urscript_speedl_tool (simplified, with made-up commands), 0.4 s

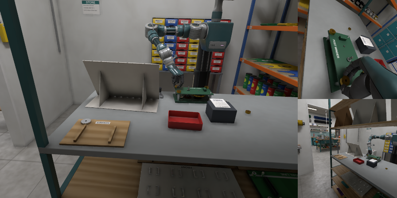R 196 373 1126, -1 100 -1, 73 1 -68, 18, tips 15 31 123, 23 65 125, 6 63 124, -10 40 64, -21 39 58. Base. Camera 455, 1 39 92, 100 -2 0

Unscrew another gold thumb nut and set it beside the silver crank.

speedl(in_tool([0.000, 0.000, 0.000, 0.00, 0.02, -0.90]), a=5)
rq_move(248)
set_thumb([-0.003, -0.013, 0.008])
set_index([0.001, 0.003, 0.002])
set_middle([0.000, 0.003, 0.005])
set_ring([0.000, 0.000, -0.010])
set_little([-0.001, 0.001, -0.004])
set_base([0.000, 0.000, 0.000])
